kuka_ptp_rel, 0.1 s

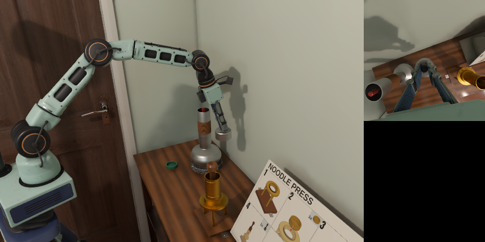R joints 5 46 -28 65 22 57 -7, 678 -246 287, 25 -13 -96, -42 -91 1, 21. Torso joints 379. Camera -172 -1095 876, 55 72 -43, 77 -63 -8

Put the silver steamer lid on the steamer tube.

PTP_REL {A1 -0.43, A2 -0.88, A3 0.52, A4 -1.75, A5 -0.40, A6 2.64, A7 -0.32}
GRIP(1.5)
